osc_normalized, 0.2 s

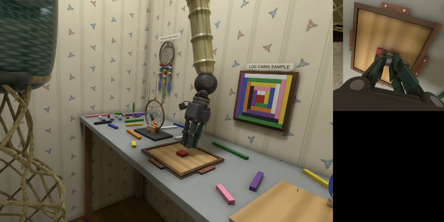R 514 -354 54, -25 8 -97, 92 -30 -26, 15. Camera -91 -620 289, 83 52 -18, 54 -84 8

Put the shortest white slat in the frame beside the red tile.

[0.000, 0.007, -0.051, 0.001, 0.014, 0.015, 1.00]
